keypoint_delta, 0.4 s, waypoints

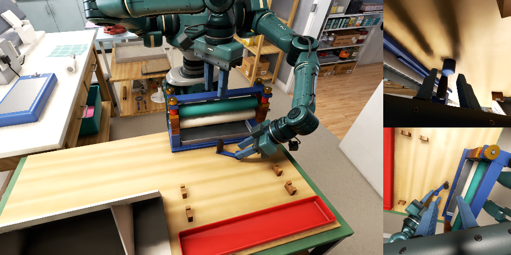R 59 273 468, 1 100 0, -66 0 75, 34. L 158 499 458, -61 77 21, -33 0 -95, 36. Base. Camera 548, 0 66 75, 100 1 0

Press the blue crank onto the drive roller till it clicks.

R500500501499499500499499500 L500516500500500500500500500 B500500500
